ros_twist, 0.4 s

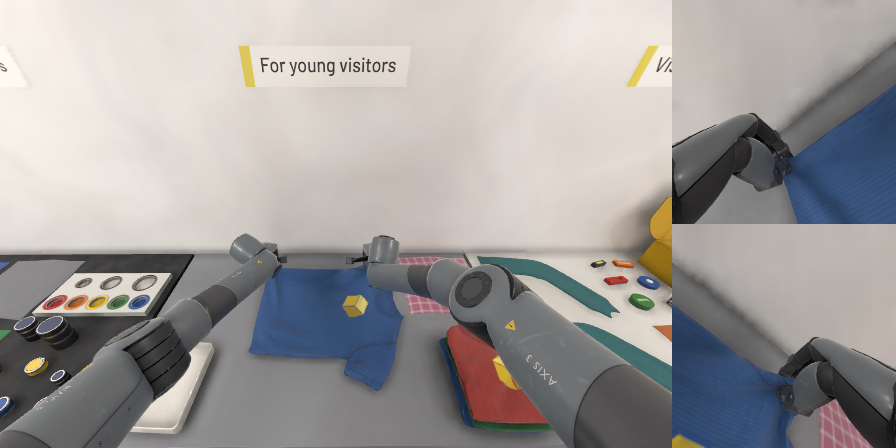R 792 -109 827, 9 -2 -100, 100 1 9, 0, tips 16 44 121, 24 57 124, 6 56 124, -13 51 121. L 794 213 827, 9 0 -100, -100 0 -9, 0, tips 16 -45 121, 24 -57 124, 6 -56 123, -13 -51 121. Base. Head 0 35. Camera 139 0 1468, 82 0 -58, 0 -100 0

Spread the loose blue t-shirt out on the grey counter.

right_twist: {linear: {x: 0.014, y: 0.002, z: -0.014}, angular: {x: 0.01, y: -0.01, z: 0.00}}
right_gripper: {position: 0.000}
right_thumb: {thumb_x: 0.000, thumb_y: 0.000, thumb_z: 0.000}
right_index: {index_x: 0.000, index_y: 0.000, index_z: 0.000}
right_middle: {middle_x: 0.000, middle_y: 0.000, middle_z: 0.000}
right_ring: {ring_x: 0.000, ring_y: 0.000, ring_z: 0.000}
left_twist: {linear: {x: 0.016, y: -0.001, z: -0.015}, angular: {x: 0.00, y: -0.01, z: 0.00}}
left_gripper: {position: 0.000}
left_thumb: {thumb_x: 0.000, thumb_y: 0.000, thumb_z: 0.000}
left_index: {index_x: 0.000, index_y: 0.000, index_z: 0.000}
left_middle: {middle_x: 0.000, middle_y: 0.000, middle_z: 0.000}
left_ring: {ring_x: 0.000, ring_y: 0.000, ring_z: 0.000}
cmd_vel: {linear: {x: 0.000, y: 0.000}, angular: {z: 0.000}}
head: {pan: 0.00, tilt: 0.00}
